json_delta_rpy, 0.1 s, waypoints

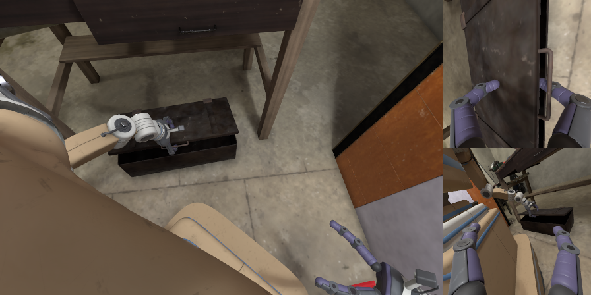R 294 -126 480, -8 99 -6, 90 4 -43, 126, tips 0 -74 146, 0 74 147. L 366 456 227, 42 11 -90, -60 -71 -37, 63, tips 0 42 138, 0 -38 139. Camera 144 40 980, 35 28 -89, 62 -78 0

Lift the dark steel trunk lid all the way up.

{"right": {"position": {"x": -0.3, "y": 0.7, "z": 0.6}, "rotation": {"roll": -0.4, "pitch": 0.0, "yaw": 0.0}}, "left": {"position": {"x": 23.3, "y": 28.3, "z": 60.1}, "rotation": {"roll": 2.7, "pitch": -2.0, "yaw": -0.1}, "grip": 0.35, "thumb": {"thumb_x": 0.0, "thumb_y": -9.6, "thumb_z": -1.8}, "index": {"index_x": 0.0, "index_y": -0.1, "index_z": -0.7}}}
